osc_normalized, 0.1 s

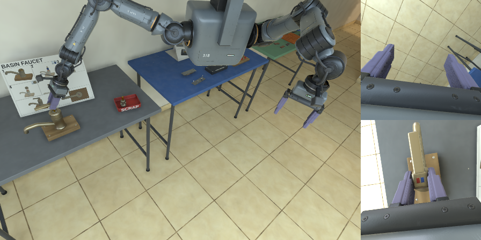R 114 -855 182, 25 -47 -85, -88 -47 0, 28. L 601 81 494, 0 -9 -100, -68 -73 6, 94. Base. Camera 1046 -469 993, -67 22 -71, 20 97 11

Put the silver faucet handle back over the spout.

[0.001, -0.001, -0.015, 0.000, 0.000, 0.000, 0.98, 0.000, 0.000, 0.000, 0.000, 0.000, 0.000, -1.00, 0.000, 0.000, 0.000]
